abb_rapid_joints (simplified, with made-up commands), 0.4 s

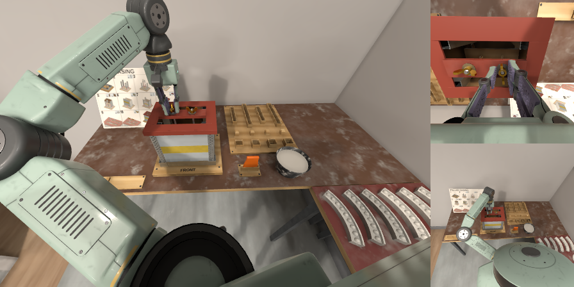R joints -49 109 67 94 68 110 143, 700 -9 241, 1 0 -100, 26 97 0, 22. Torso joints 611. Base. Head -17 47. Camera 232 -24 529, 65 -20 -73, -30 -95 0
MoveAbsJ [-49.3,109.2,67.0,93.6,68.3,110.2,142.8], v10, fine, tool0;
g_MoveTo 22.2;
Set_torso [611.2];
Set_base [0.0,0.0,0.0];
Set_head [-17.3,46.9];

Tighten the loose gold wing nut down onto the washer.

MoveAbsJ [-52.5,109.5,64.5,97.6,66.1,111.0,140.9], v80, fine, tool0;
Set_base [0.2,0.0,0.0];
